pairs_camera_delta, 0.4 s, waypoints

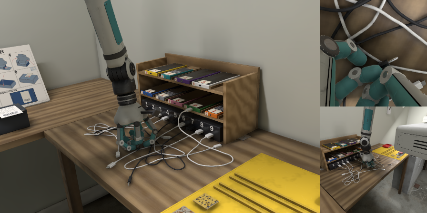R -73 133 999, 18 96 21, -98 20 -8, 23, tips 0 -29 133, -21 7 91, 9 11 131, 15 -1 116, 10 -11 116. Base. Camera 459, -7 -94 -34

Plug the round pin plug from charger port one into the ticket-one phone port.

position x=+0 y=+0 z=+0 grip=-12 thumb thumb_x=+0 thumb_y=+13 thumb_z=-2 index index_x=+1 index_y=+0 index_z=+2 middle middle_x=-4 middle_y=-4 middle_z=-5 ring ring_x=-1 ring_y=-6 ring_z=-5 little little_x=+2 little_y=+5 little_z=-5 | base forward=+0 left=+0 turn_left=+0.0
